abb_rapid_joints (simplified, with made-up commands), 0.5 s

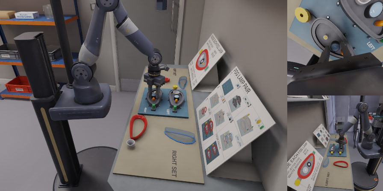R joints 3 30 107 1 43 -51, 427 -14 56, 0 1 -100, 75 -67 0, 38. Torso joints 542. Base. Camera 307 -953 625, 6 85 -52, 100 -7 -1
MoveAbsJ [2.5,30.5,106.6,0.6,42.8,-51.1], v10, fine, tool0;
g_MoveTo 37.8;
Set_torso [542.0];
Set_base [0.0,0.0,0.0];

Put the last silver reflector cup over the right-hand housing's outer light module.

MoveAbsJ [4.5,26.3,106.3,0.5,47.1,-53.0], v80, fine, tool0;
